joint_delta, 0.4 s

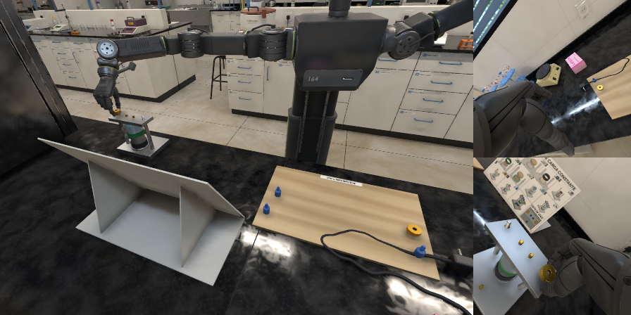R joints 89 103 -88 45 122 -72 -62, 256 -767 1061, 1 1 -100, 100 -2 1, 21, tips 9 14 105, 17 59 106, 5 38 58, -9 34 52, -18 34 47. L joints -6 117 29 121 99 -66 46, 443 290 1239, 0 0 -100, -100 0 0, 81, tips 13 10 103, 18 -89 104, 3 -90 105, -11 -90 102, -24 -88 86. Torso joints 772. Base. Camera 993 -233 1424, -79 -11 -60, -11 99 -5

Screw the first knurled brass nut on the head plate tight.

R500500500500500500500483t493513500i508488499m500500499r500500499l500500499 B500500500
